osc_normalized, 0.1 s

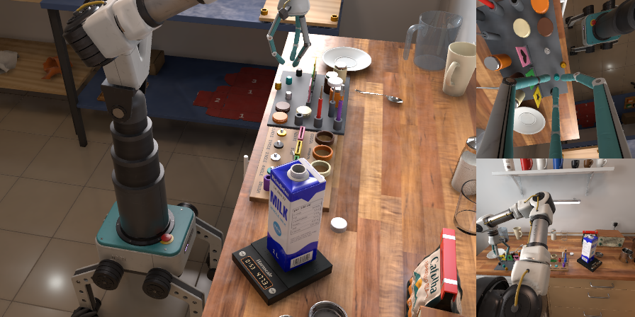R 439 138 1002, 0 -1 -100, -75 66 0, 26, tips 0 -20 199, 17 10 199, -17 10 200. Base. Camera 582 -1231 1770, -16 76 -63, 98 21 0

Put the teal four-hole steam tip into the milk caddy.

[-0.001, 0.009, -0.053, 0.000, 0.000, 0.000, 0.70, 0.000, 0.000, 0.000, 0.000, 0.000, 0.000, 0.000, 0.000, 0.000, 0.000, 0.000, 0.000]
